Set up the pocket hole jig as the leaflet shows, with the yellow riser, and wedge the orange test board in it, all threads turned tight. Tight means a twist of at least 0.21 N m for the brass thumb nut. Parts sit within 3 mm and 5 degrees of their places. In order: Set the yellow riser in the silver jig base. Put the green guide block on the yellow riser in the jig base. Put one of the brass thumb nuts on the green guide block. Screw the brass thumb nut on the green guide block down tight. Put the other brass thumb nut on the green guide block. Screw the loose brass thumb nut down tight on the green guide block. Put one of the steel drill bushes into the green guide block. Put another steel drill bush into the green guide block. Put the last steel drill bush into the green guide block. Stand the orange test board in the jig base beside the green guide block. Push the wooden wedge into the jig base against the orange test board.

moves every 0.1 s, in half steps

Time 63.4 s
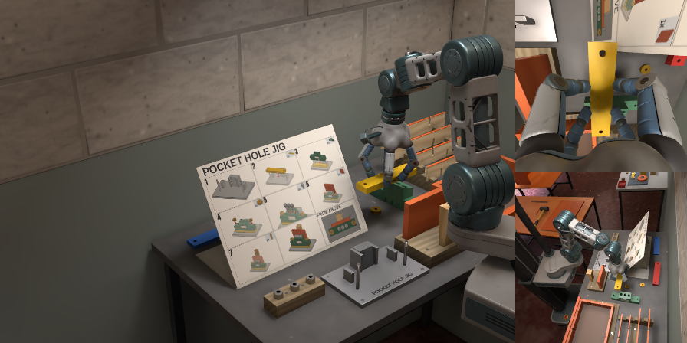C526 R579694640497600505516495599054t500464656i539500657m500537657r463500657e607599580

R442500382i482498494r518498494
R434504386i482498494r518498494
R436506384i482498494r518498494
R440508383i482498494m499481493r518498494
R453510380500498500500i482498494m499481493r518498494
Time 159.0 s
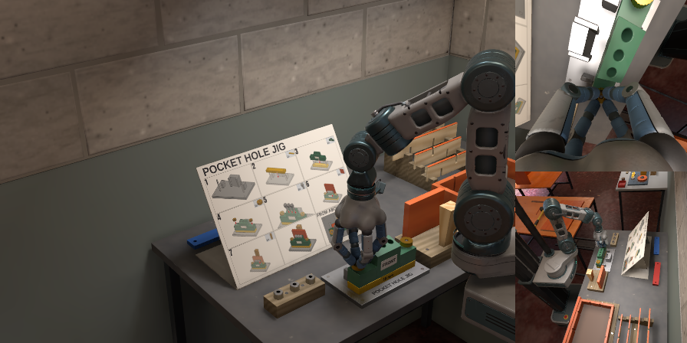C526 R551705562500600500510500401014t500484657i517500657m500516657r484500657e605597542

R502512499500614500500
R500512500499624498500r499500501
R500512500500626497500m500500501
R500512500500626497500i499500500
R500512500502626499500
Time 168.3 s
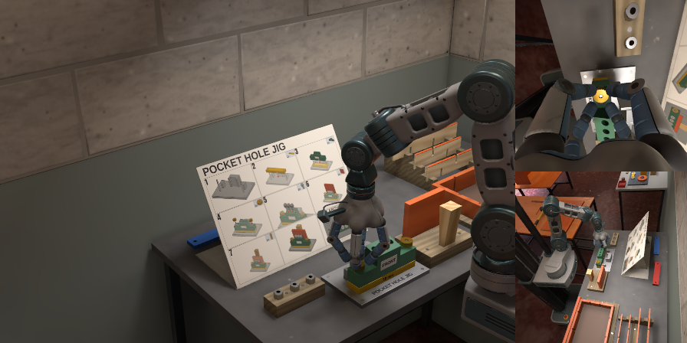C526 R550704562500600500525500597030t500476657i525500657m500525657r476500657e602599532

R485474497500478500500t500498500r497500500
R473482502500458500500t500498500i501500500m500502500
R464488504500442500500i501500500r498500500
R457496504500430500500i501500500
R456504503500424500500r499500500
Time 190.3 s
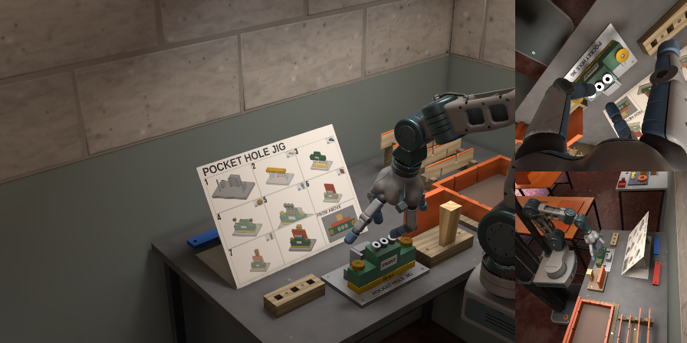C526 R568691573485597521444474579031t500475657i617500644m500525657r384500644e625598514

Rr493500495
Rt500499500m500501500r496500497
Rt500490503i497500502m500510504r502500502
Rt500469506i487500510m500532507r513500510
Rt500451504i477500515m500549504r522500515
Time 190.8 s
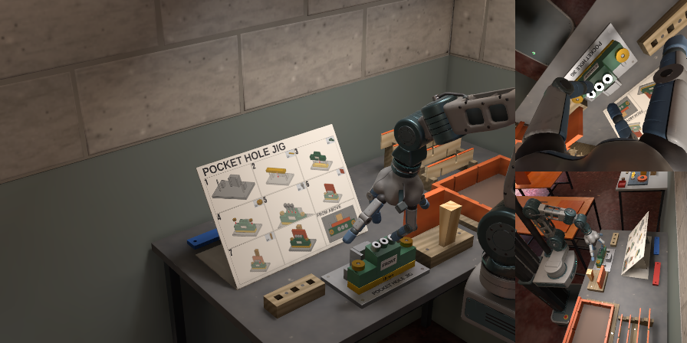C526 R568691573485597521444474579053t500463661i619500642m500535661r381500643e625598514

Rt500449498i475500515m500558497r525500515
Rt500464495m500543494
Rt500479495i490500505
Rt500490497
hold
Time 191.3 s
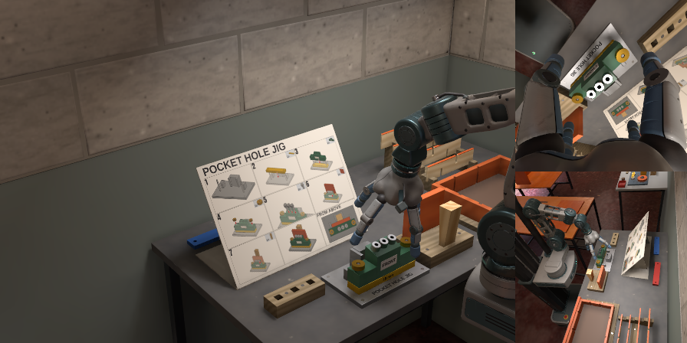C526 R568691573485597521444474579161t500408658i595500657m500593658r405500657e625598514

R501498504500498500500t500504499i493500500m500495499r507500500
R509496514500492497500t500512499i487500500m500488499r513500500
R520494528498486494500
R531490544496480493500t500511499i489500499m500490499r510500499
R539488556497474490500t500512500i489500500m500489500r511500500
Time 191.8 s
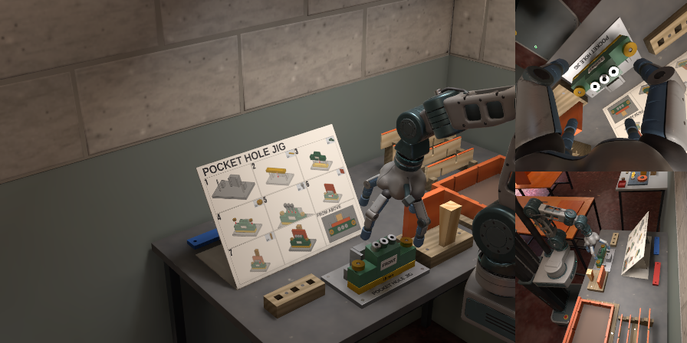C526 R572690578487597518436477573143t500420657i581500658m500581658r419500658e622598515

R542486561495470488500t500513500i488500500m500488500r511500500
R542484561495468488500t500513500i488500500m500488500r512500500
R542486561494468489500t500513500i488500500m500489500r511500500
R544488560494470489500t500513500i488500500m500488500r511500500
R544488560494470489500t500513500i488500500m500488500r511500500
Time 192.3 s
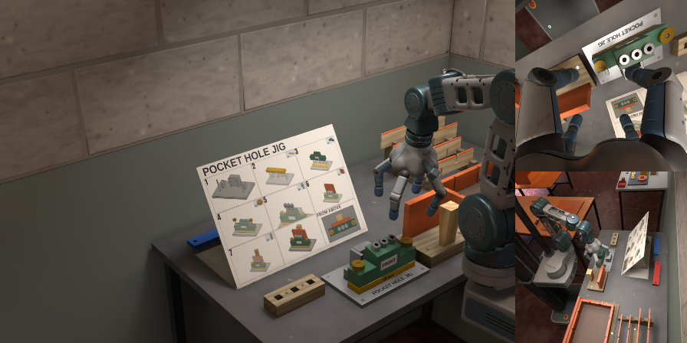C526 R583686594492599511416488552105t500440657i564500658m500564658r435500658e615597525

R544490560494470489500t500512500i488500500m500488500r511500500
R542494561494470492500t500512500i488500500m500488500r512500500
R542500561494470492500t500512500i488500500m500488500r512500500
R544510560494470492500t500511500i488500500m500488500r512500500
R542524554494472492500t500505500i488500500m500488500r512500500
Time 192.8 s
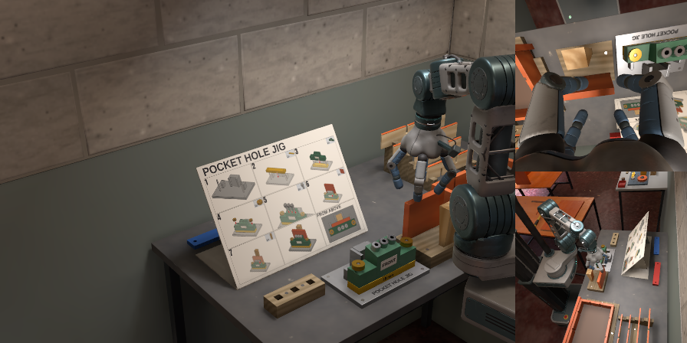C526 R595685610498600503404497527069t500459657i547500658m500547658r452500658e609597541

R530540540496478495500t500503500i495500500m500494500r511500500
R519550526497486497500i495500500m500494500r506500500
R509546511t500502500i497500499m500497499r502500499
R503534503t500506499i491500498m500491498r507500498
R500518500t500502500i497500499m500496499r505500499
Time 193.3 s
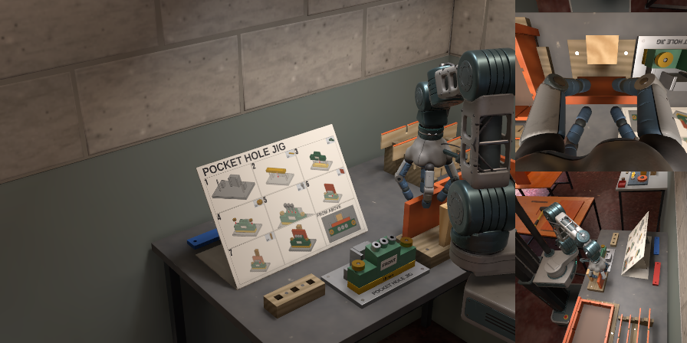C526 R600696616500600500401500516055t500464657i537500657m500537657r462500657e608598553

R499506498t500499500i500500501m500500501r501500500
Rm500503501r498500501
Ri502500501
Rt500505500i494500500m500494500r505500500
Rt500511500i488500500m500488500r512500500
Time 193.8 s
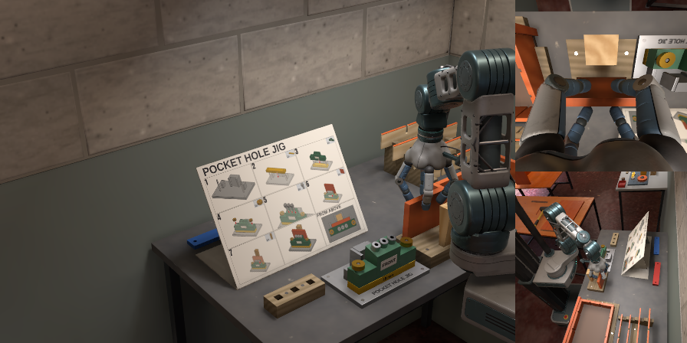C526 R600697616500600500401500516050t500465657i534500658m500534657r466500657e608598553

Rt500511500i488500500m500488500
Rt500511500i488500500m500488500r512500500
Rt500502500i496500499m500496499r503500499
Rt500506497i490500495m500490495r510500495
Rt500510494i482500490m500482490r517500491
Rt500514493i477500488m500478488r522500489
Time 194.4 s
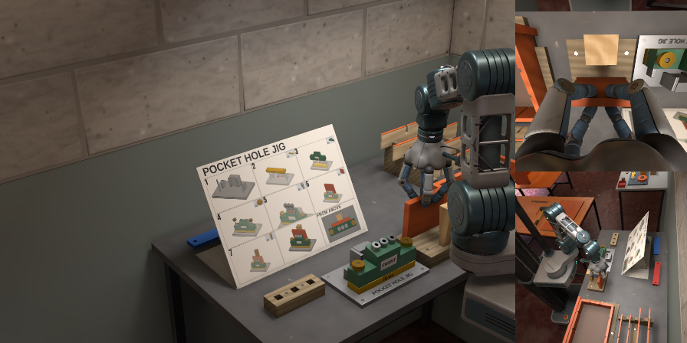C526 R600697616500600500401500516027t500477656i523500656m500522656r477500656e608598553

R502496499r520500490
R502484499i479500489
R500468500
R497460500
R493460495
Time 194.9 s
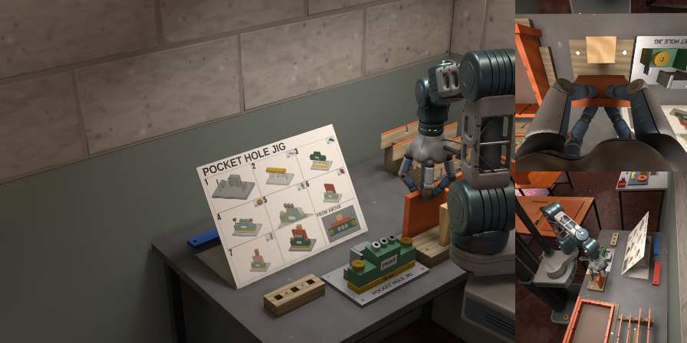C526 R599692616500600500401500516026t500478655i522500656m500522656r478500656e608598550

R478464479
R457468460
R435466442
R419464430
R412468422
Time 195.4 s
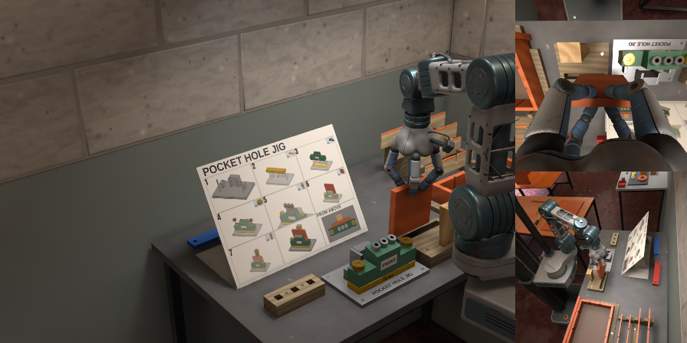C526 R586683605500600500401500516026t500478655i522500656m500522656r478500656e609597539

R411474420
R412482422498498501500
R417488424
R435492437
R455498452e493502485
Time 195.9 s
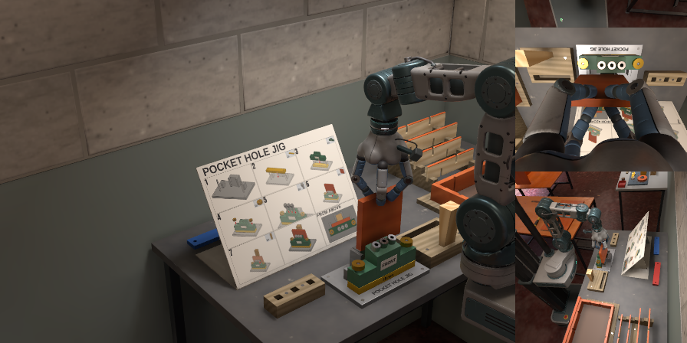C526 R565678584501600500401500516025t500478655i522500656m500522656r478500656e611597532

R479510471
R496518485
R503514497
R501504502500500500500
hold
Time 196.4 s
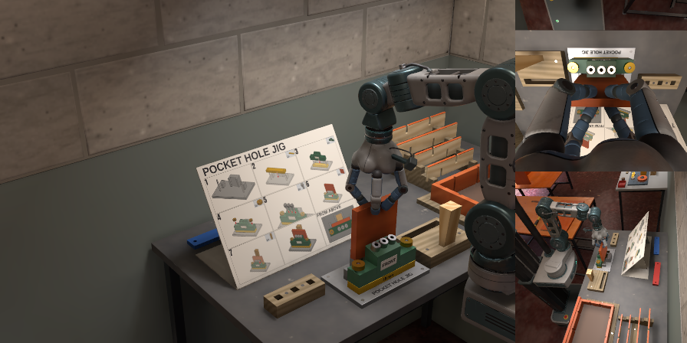C526 R562681580500600500401500516025t500478655i522500656m500522656r478500656e610597530

hold
R503510500
R503522497
R502534499
R500542500
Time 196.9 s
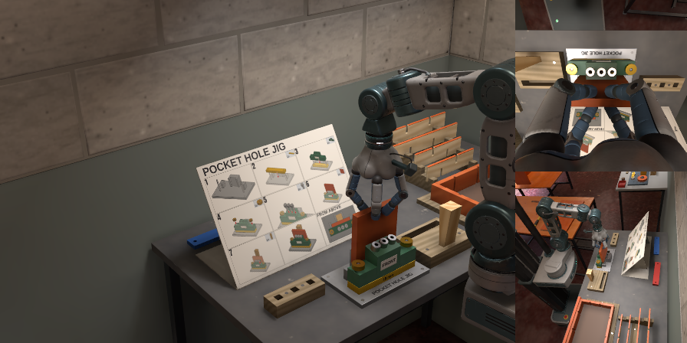C526 R562685580500600500401500515025t500478655i522500656m500522656r478500656e610597531

R500548500
R500546500
R502532499
R502518499
R500506500
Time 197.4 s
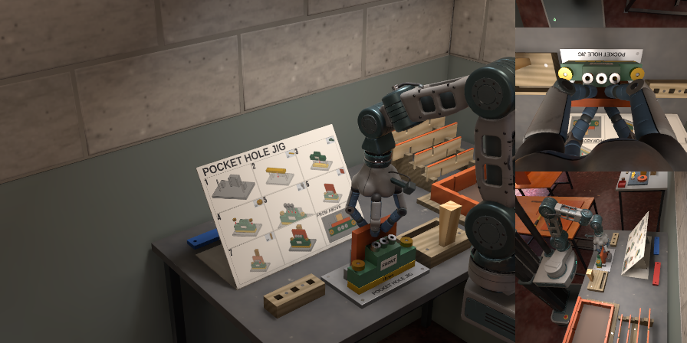C526 R562695580500600500401500515025t500478655i522500656m500522656r478500656e607598534

hold
hold
Rt500506497i489500495m500490495r510500495
R500496500t500499500i501500500m500499500r501500500
R500482500t500498500i502500500m500502500r498500500
R504466502t500496500i504500500m500504500r496500500
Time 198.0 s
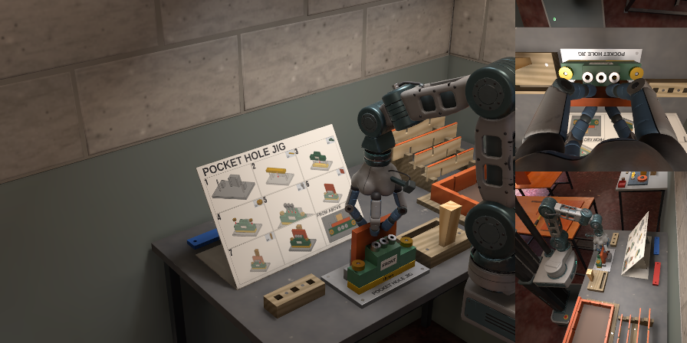C526 R562694580500600500401500515029t500476656i524500657m500523656r477500656e607598533

R520456509500492500500t500489500i511500500m500512500r488500500
R541458518500480500500t500484501i517500500m500517500r483500500
R574468533500466500500t500488502i513500501m500514501r486500501
R602480543499452498500t500494501m500508501r492500501
R619494550499446498500
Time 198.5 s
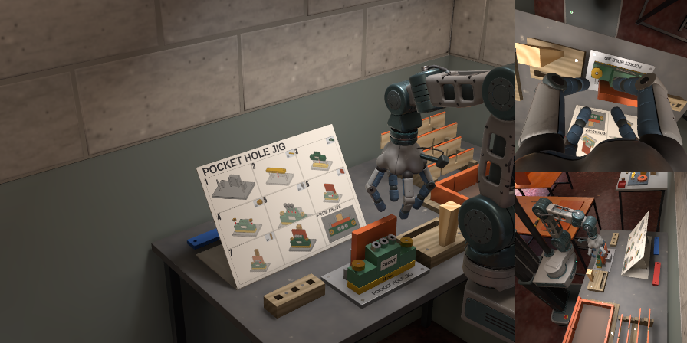C526 R577685586500600500400500492061t500460657i540500657m500540657r460500657e613597528

R624508551500444500500
R623518549500444500500
R616524544500446497500
R593526538500458497500
R567528525500470497500
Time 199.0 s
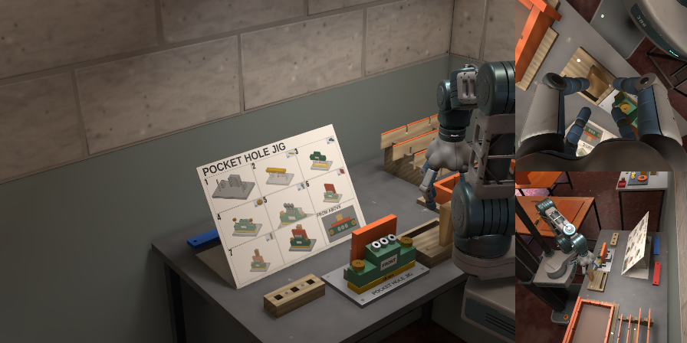C526 R608690599499600500417499445062t500460657i540500658m500541657r460500657e610597531

R534532513502484499500
R511532504
R501520502
hold
hold
hold
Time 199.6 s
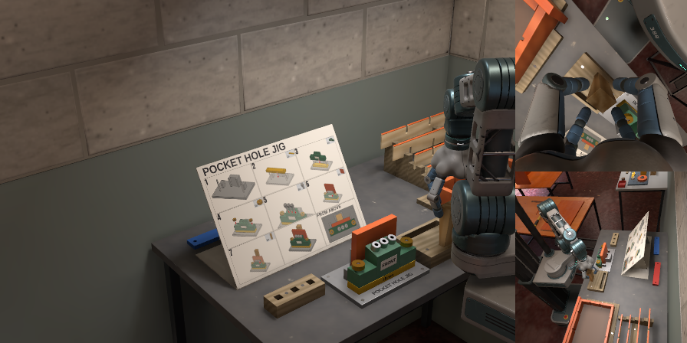C526 R611695600500600500419500441062t500460657i540500658m500541657r460500657e609597536

Rt500511500i488500500m500488500r511500500
hold
Rt500512500i488500500m500488500r512500500
Rt500512500i488500500m500487500r512500500
Rt500502500i496500499m500496499r503500499
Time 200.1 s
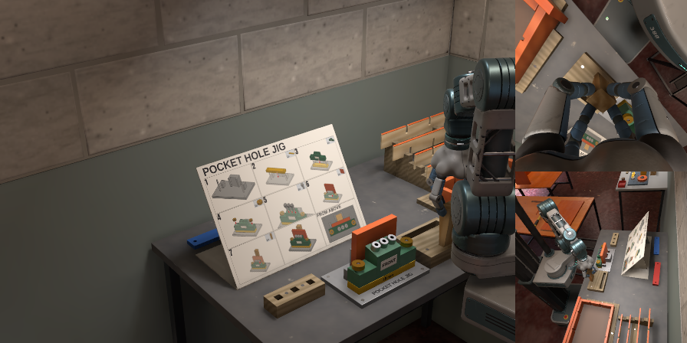C526 R611695600500600500419500441036t500473658i526500658m500528659r474500657e609597536

Rt500507496i488500494m500487494r511500495
Rt500513492i480500489m500476487r518500490
Rt500512494i484500492m500480490r515500493
R500490500t500511495i486500493m500482491r512500494
R500474500
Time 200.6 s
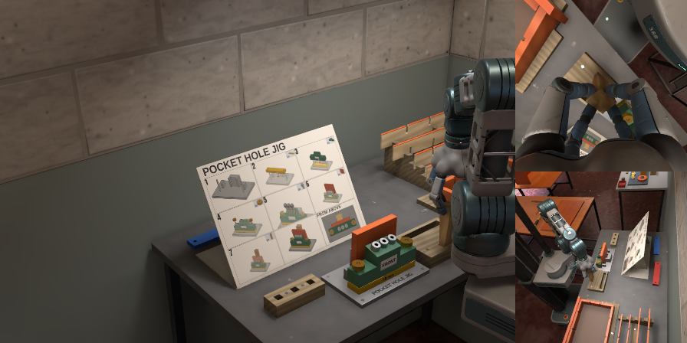C526 R611694600500600500419500441035t500474656i524500656m500527657r477500655e609597535

R497462500i485500493m500481491r513500494
R492460499m500480491
R473466502t500513494i482500491m500478489r516500492
R446474503t500515493i480500489m500475487r518500491
R413478504499500498500i478500489m500474486r519500490
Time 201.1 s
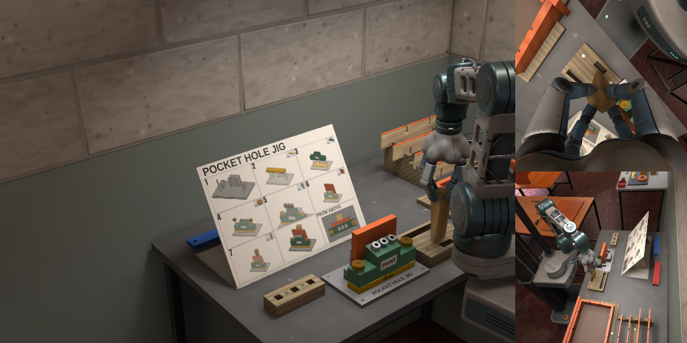C526 R603685600500600500419500441034t500474656i524500656m500527657r477500655e610597532

R389476506t500515493
R375474499i479500489
R373474490497500500500
R378478474496500498500
R385480457493500498500
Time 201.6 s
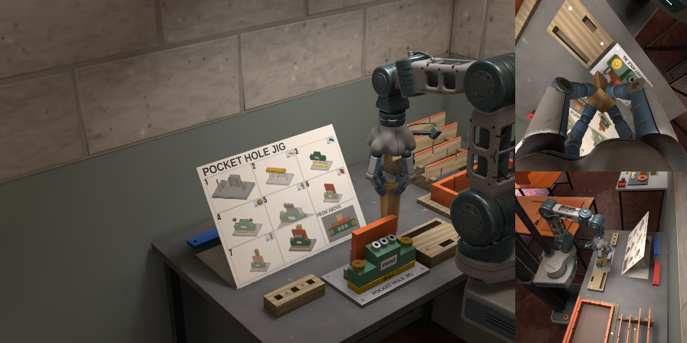C526 R571679597503600498419501441034t500474656i524500656m500527657r477500655e608597539

R403484448492500496500e468508511
R425488450492500496500
R455500462495500497500
R487512477
R503516487
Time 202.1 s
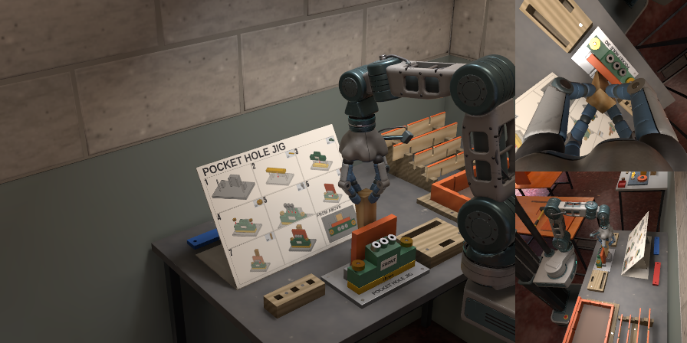C526 R557678587506600493419501441034t500474656i524500656m500527657r477500655e602599540

hold
hold
hold
hold
R503508500500498503500
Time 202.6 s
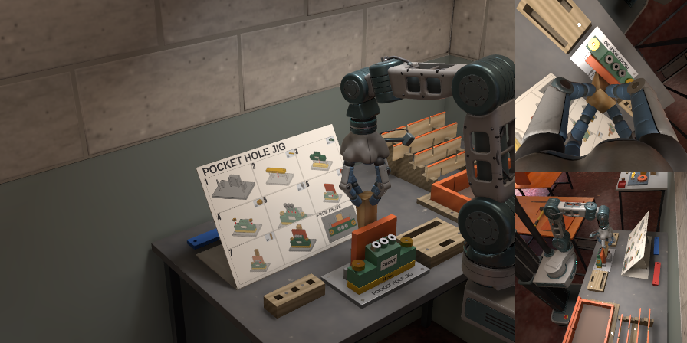C526 R557679586506600493419501441034t500474656i524500656m500527657r477500655e603598540

R504518499498496504500
R506526498498498504500
R505532496
R503534497
R503532497
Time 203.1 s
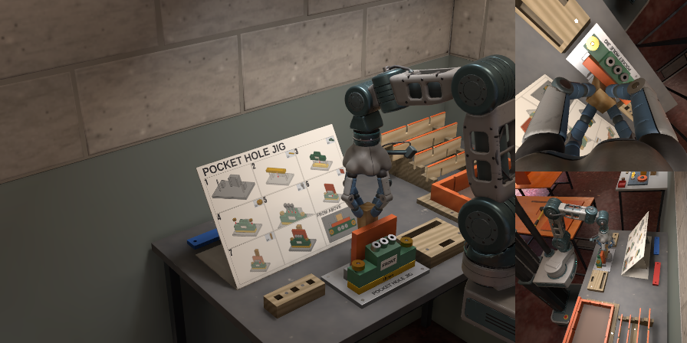C526 R558687585504600492420498440034t500474656i524500656m500527657r477500655e603599540

R502526499
R502520499m499473486r518500491
R502516499
R502516499
hold
Ri478500488m500475487r520500489
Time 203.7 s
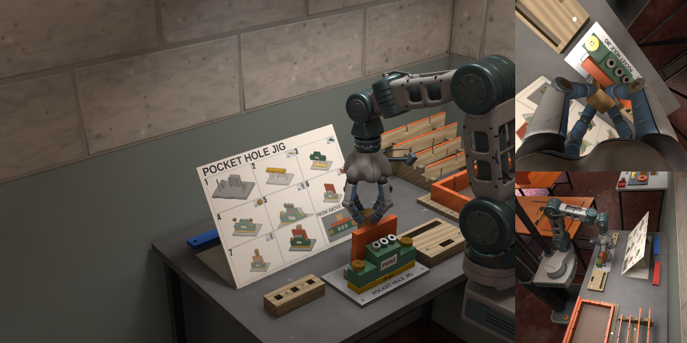C526 R559690585503600493420498440034t500474656i523500656m500527657r477500655e602599541

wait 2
R502510499t500508497i488500495m500487495r510500496
R500506500t500500501i500500501m500500501r500500501
R500500500t500498500i502500500m500502500r498500500
R500494500t500496500i504500500m500504500r496500500
R498482501t500489500i513500500m500511499r488500500
R498468501t500487501i515500501m500512500r485500501
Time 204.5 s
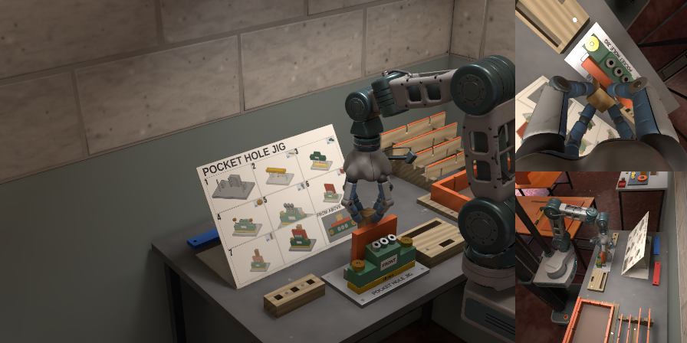C526 R559688585504600493420498440044t500468656i529500656m500532657r472500656e603599541

R502454499t500491501i511500501m500509500
R506442492
R516440479i502500500r498500501
R525446467r499500501
R525458467
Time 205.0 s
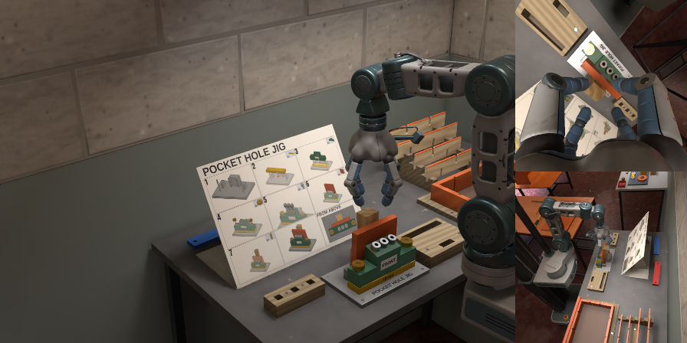C526 R562674581503600493420498440062t500460657i540500657m500541657r460500657e608597534

R518472475
R508488488
R503496497
hold
hold
